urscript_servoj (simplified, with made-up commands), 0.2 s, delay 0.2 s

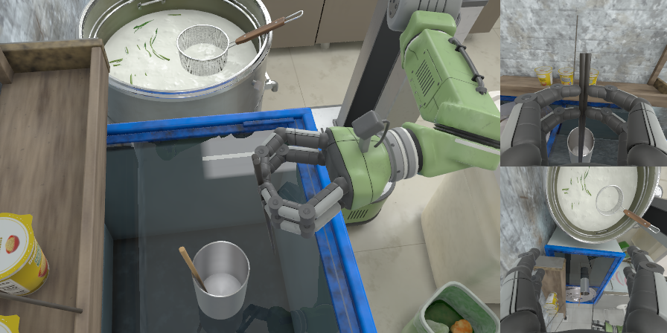R joints -5 30 83 1 138 150 -58, 588 -71 389, -4 31 -95, -99 -16 -1, 126, tips 18 -74 147, 18 74 147, -18 74 147, -18 -74 147. L joints 75 -12 71 45 102 -89 45, 438 635 362, 98 7 -17, 7 -100 0, 7, tips 18 11 130, 18 -12 130, -18 -12 129, -18 10 130. Torso joints 785. Camera 505 875 791, -13 -53 -84, -99 15 5
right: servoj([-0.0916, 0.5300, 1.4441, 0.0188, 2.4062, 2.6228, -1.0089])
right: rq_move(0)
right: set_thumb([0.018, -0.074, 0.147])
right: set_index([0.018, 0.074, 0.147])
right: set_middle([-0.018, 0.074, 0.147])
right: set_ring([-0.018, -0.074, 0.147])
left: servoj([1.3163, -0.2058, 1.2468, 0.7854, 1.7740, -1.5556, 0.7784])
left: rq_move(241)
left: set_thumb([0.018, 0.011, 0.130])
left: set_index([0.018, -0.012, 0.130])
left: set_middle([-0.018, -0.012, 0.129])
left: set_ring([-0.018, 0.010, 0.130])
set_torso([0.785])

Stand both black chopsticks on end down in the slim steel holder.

left: servoj([1.2793, -0.1292, 1.0593, 0.7324, 1.9555, -1.4365, 0.5277])
left: rq_move(255)
left: set_thumb([0.018, 0.004, 0.126])
left: set_index([0.018, 0.001, 0.123])
left: set_middle([-0.018, -0.001, 0.123])
left: set_ring([-0.018, -0.003, 0.123])
